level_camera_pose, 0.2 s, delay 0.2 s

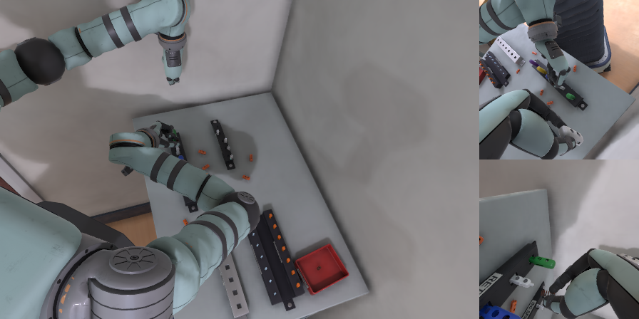R -111 778 537, 68 71 18, -26 0 96, 0, tips 13 29 104, 14 46 105, 5 36 61. L -127 656 661, -13 86 49, -22 -51 83, 4, tips 13 -28 104, 13 -51 106, 6 -38 53. Base. Camera 865, 7 85 53, 100 -9 0
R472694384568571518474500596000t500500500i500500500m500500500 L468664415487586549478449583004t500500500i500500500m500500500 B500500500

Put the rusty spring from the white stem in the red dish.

R486694374569572505494499600000t500502499i501498499 L468664415487586549478449583000t500493498i501508498
